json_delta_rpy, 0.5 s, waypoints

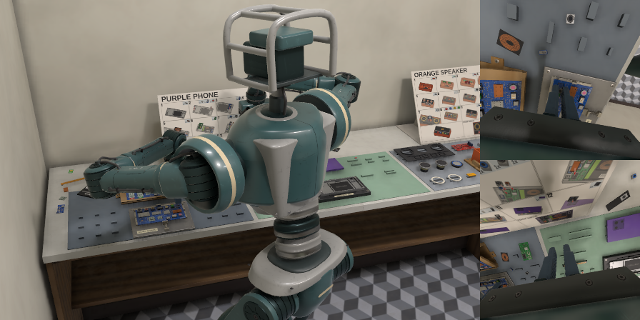R 401 -329 160, 1 1 -100, -49 -87 -1, 15. L 407 26 43, 0 0 -100, -87 50 0, 7. Base. Camera -716 888 953, 61 -63 -48, -71 -70 1

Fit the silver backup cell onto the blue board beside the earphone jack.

{"left": {"position": {"x": -0.6, "y": -0.5, "z": -7.7}, "rotation": {"roll": -0.1, "pitch": 0.0, "yaw": 0.0}, "grip": 0.00}, "base": {"forward": 0.2, "left": 0.0, "turn_left": 0.0}}
